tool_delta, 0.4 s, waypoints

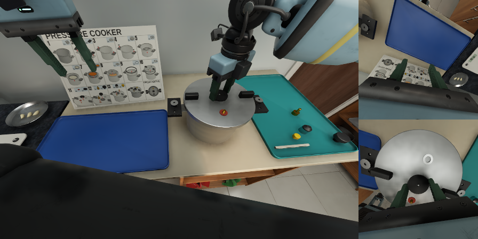R 130 255 297, 0 100 1, 82 0 57, 53. L -241 153 266, 0 100 0, -96 0 -29, 56. Base. Camera 423, 0 80 60, 100 0 0

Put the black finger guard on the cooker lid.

R500500508499499500490 L500500501501500501500 B500500500
